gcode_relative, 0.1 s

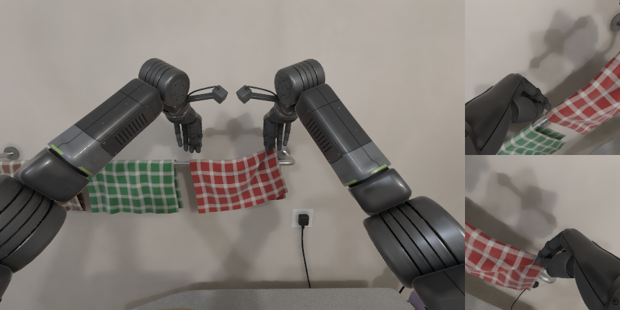R 650 -104 1407, 25 1 -97, 97 4 25, 0, tips 12 56 119, 21 49 123, 3 61 126, -12 48 119, -28 54 110. L 647 104 1405, 25 -1 -97, -97 6 -25, 0, tips 14 -59 118, 22 -48 124, 3 -51 125, -13 -52 121, -27 -52 109. Base. Head 0 14. Camera 88 0 1533, 97 0 -25, 0 -100 0

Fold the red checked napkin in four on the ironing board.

T2 M100 (thumb) -0.6 7.8 3.8
T2 M100 (index) 0.9 -4.5 1.4
T2 M100 (middle) 0.0 -2.6 0.8
